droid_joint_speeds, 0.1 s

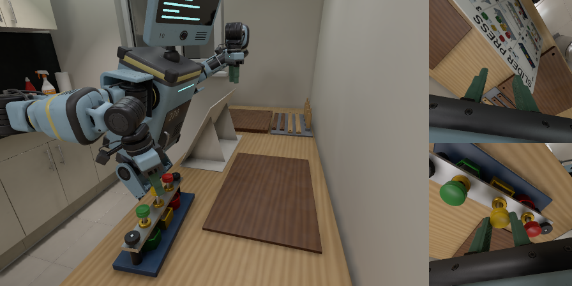R joints 103 116 -77 127 -76 81 -39, 274 -501 137, 14 16 -98, -76 65 0, 31. L joints 141 40 -77 120 124 -104 -56, 337 151 322, 0 0 -100, -60 80 0, 43. Torso joints 433. Base. Camera 576 -947 478, -28 88 -39, 96 29 -3

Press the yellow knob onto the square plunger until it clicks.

[-0.03, 0.03, -0.08, 0.04, -0.05, -0.09, -0.01, 0.80, 0.00, 0.00, 0.00, 0.00, 0.00, 0.00, 0.00, 0.61, 0.000, 0.000, 0.000, 0.00]
